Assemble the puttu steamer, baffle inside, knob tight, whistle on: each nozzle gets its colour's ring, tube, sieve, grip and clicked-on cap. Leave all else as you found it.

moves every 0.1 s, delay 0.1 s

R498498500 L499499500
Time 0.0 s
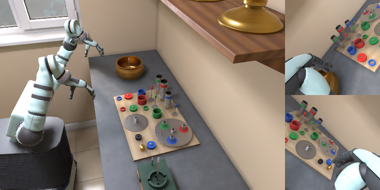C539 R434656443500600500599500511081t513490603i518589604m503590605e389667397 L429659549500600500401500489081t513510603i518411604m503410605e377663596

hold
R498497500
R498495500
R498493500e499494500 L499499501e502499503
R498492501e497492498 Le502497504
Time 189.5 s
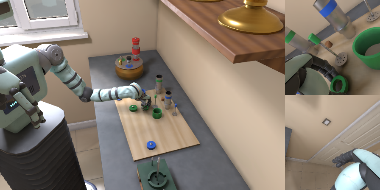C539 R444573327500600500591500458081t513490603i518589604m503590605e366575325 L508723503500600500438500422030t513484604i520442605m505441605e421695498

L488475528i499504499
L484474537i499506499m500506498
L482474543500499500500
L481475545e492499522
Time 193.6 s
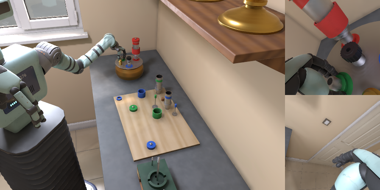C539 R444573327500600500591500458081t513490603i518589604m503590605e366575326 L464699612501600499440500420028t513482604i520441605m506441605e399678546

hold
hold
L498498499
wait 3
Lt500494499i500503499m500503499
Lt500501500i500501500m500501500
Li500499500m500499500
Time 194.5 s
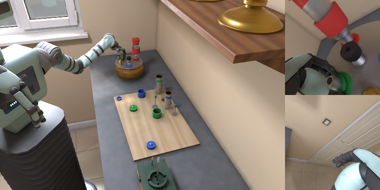C539 R444573327500600500591500458081t513490603i518589604m503590605e366575326 L464699611501600499440500420029t513483604i520441605m506441605e399678546

Lt500501500i500498500m500498500
Lt500502500i500497500m500497500
Lt500503500i500497500m500497500
Lt500506500i500493500m500493500
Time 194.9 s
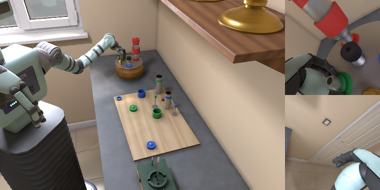C539 R444573327500600500591500458081t513490603i518589604m503590605e366575326 L464699611501600499440500420033t513485605i520439605m506439605e399678546

hold
Lt500503500i500495500m500495500
hold
hold
hold
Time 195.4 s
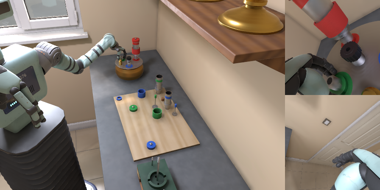C539 R444573327500600500591500458081t513490603i518589604m503590605e366575326 L464699611501600499440500420045t512490605i520432605m506432605e399678546

L499494499
L499488499
L499479497500501500500
L499469494
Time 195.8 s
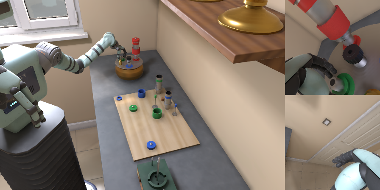C539 R444573327500600500591500458081t513490603i518589604m503590605e366575326 L464696611500600499440500420045t512490605i520432605m506432605e399678546

L501466484500504500500
L505469470500508500500
L509474460500511500500t500504500i500496500m500496500
L514480454500513500500e505505494
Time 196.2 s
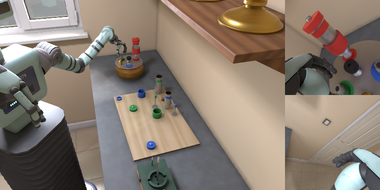C539 R443573327500600500591500458081t513490603i518589604m503590605e366575326 L466683602501600500433500425046t512490605i520432605m506432605e401677546

L518486453499514500500
L521490454499515500500
L525493455499515500500i500499500
L528495456499515500500
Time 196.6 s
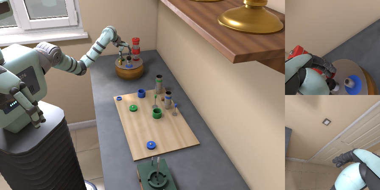C539 R444573327500600500591500458081t513490603i518589604m503590605e366575325 L475678582500600500419500441053t512493605i520428605m506428605e404679543

L531496458499516500500
L533498460499516500500
L535500462500516500500e524498491
L538500465500516499500e527497489
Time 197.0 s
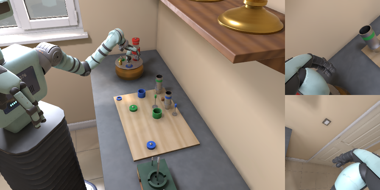C539 R444573327500600500591500458081t513490603i518589604m503590605e366575326 L489677564499600500408499462053t512494605i520427605m506428605e411679541

L540501468499516499500e528493490
L542503471499516499500e529491490
L543505475500515499500e530489489
L545506478500514499500e531486487
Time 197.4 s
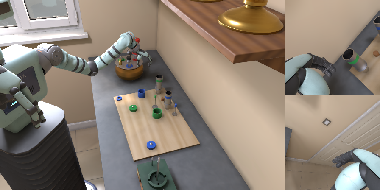C539 R444573327500600500591500458081t513490603i518589604m503590605e366575326 L507679551499600500401499485053t512494605i520427605m506428605e424676536

L543506482500513499500
L538507486500512499500
L529507491500509499500
L518506495500505499500
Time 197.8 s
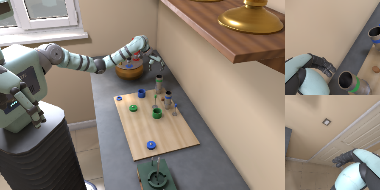C539 R444573327500600500591500458081t513490603i518589604m503590605e366575325 L525682544499600500400499504053t512494605i520427605m506428605e437668531

L509504497
L503501499500501499500
hold
hold
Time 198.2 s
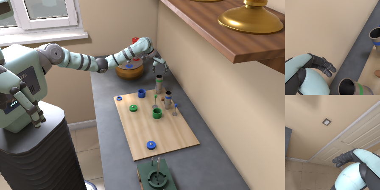C539 R444573327500600500591500458081t513490603i518589604m503590605e365575325 L530685543499600500400499507053t512494605i520427605m506428605e441666529

hold
L499504499
L499512500
L498520500
L498524500t500497500i500503500m500503500
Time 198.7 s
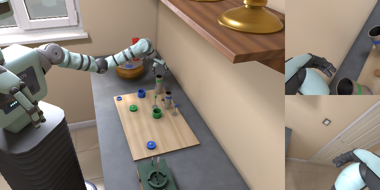C539 R444573327500600500591500458081t513490603i518589604m503590605e366575325 L530687543500600500400500507053t512494605i520427605m506428605e440667529

L499521500t500495500i500505500m500505500
L499514500i500505500
L498507499t500496500i500505500m500505500
Lt500496500i500505500m500505500
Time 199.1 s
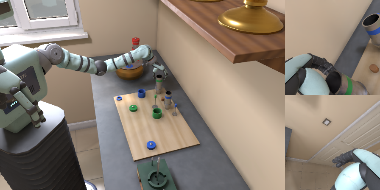C539 R444573327500600500591500458081t513490603i518589604m503590605e365575325 L530697543500600500400500507046t513490605i520432605m506432605e438670528

Lt500496500i500505500m500505500
Lt500501500i500505500m499500500
Lt500497500i500501500m500501500
Lt501489498i499504499m500504499
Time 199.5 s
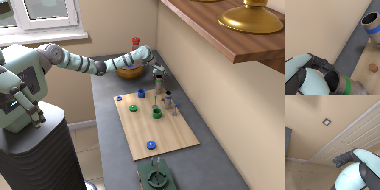C539 R444573327500600500591500458081t513490603i518589604m503590605e366575325 L530698543500600500400500507040t513489605i520436605m506435605e438670528

Lt501482497i499506499m500507498
Lt501487498i499505499m500506499
L499496500t501489498i499506499
L499491500
